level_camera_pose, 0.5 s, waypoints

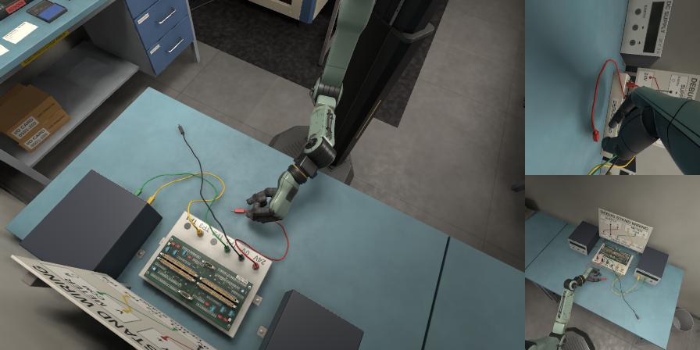R -1 771 262, -84 54 3, -4 0 -100, 10, tips 20 35 149, 21 77 150, 8 52 90, -13 48 80. Base. Camera 816, 4 90 44, 100 -4 0
R500693316416554503496500400010t500500500i500500500m500500500r500500500 B500500500

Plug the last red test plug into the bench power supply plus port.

R492701316416555502497500400010m500499499r500500499
